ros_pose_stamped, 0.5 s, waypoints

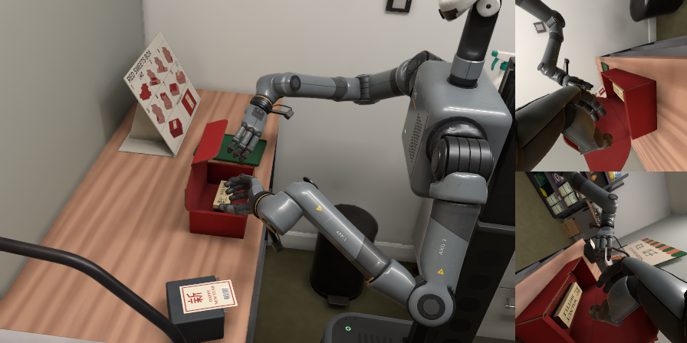R 561 -75 149, 43 33 -84, -10 94 32, 34, tips 17 21 123, 26 72 124, 6 72 124, -15 72 121. L 556 137 140, 88 -23 -43, 24 97 -3, 34, tips 17 -22 124, 26 -72 125, 6 -72 125, -15 -73 121. Base. Camera 389 1146 931, 8 -82 -56, -99 -14 6
right_pose: {position: {x: 0.5612, y: -0.0752, z: 0.1487}, orientation: {x: -0.011, y: 0.959, z: 0.169, w: 0.226}}
right_gripper: {position: 0.0338}
right_thumb: {thumb_x: 0.0166, thumb_y: 0.0214, thumb_z: 0.1234}
right_index: {index_x: 0.0258, index_y: 0.0719, index_z: 0.1244}
right_middle: {middle_x: 0.0056, middle_y: 0.0716, middle_z: 0.1245}
right_ring: {ring_x: -0.0149, ring_y: 0.0724, ring_z: 0.1211}
left_pose: {position: {x: 0.5560, y: 0.1370, z: 0.1398}, orientation: {x: 0.095, y: 0.839, z: -0.078, w: 0.531}}
left_gripper: {position: 0.0337}
left_thumb: {thumb_x: 0.0167, thumb_y: -0.0217, thumb_z: 0.1237}
left_index: {index_x: 0.0258, index_y: -0.0721, index_z: 0.1246}
left_middle: {middle_x: 0.0056, middle_y: -0.0718, middle_z: 0.1248}
left_ring: {ring_x: -0.0149, ring_y: -0.0727, ring_z: 0.1206}
base: {forward: 0.0000, left: 0.0000, turn_left: 0.000}

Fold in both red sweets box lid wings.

right_pose: {position: {x: 0.5952, y: -0.1307, z: 0.1581}, orientation: {x: -0.134, y: 0.846, z: 0.223, w: 0.466}}
right_thumb: {thumb_x: 0.0167, thumb_y: 0.0218, thumb_z: 0.1234}
right_index: {index_x: 0.0256, index_y: 0.0712, index_z: 0.1244}
right_middle: {middle_x: 0.0056, middle_y: 0.0708, middle_z: 0.1242}
right_ring: {ring_x: -0.0147, ring_y: 0.0720, ring_z: 0.1211}
left_pose: {position: {x: 0.5812, y: 0.1648, z: 0.1635}, orientation: {x: 0.138, y: 0.782, z: -0.151, w: 0.589}}
left_thumb: {thumb_x: 0.0166, thumb_y: -0.0218, thumb_z: 0.1237}
left_index: {index_x: 0.0262, index_y: -0.0720, index_z: 0.1246}
left_middle: {middle_x: 0.0056, middle_y: -0.0717, middle_z: 0.1248}
left_ring: {ring_x: -0.0151, ring_y: -0.0727, ring_z: 0.1205}
base: {forward: 0.0001, left: 0.0000, turn_left: 0.000}
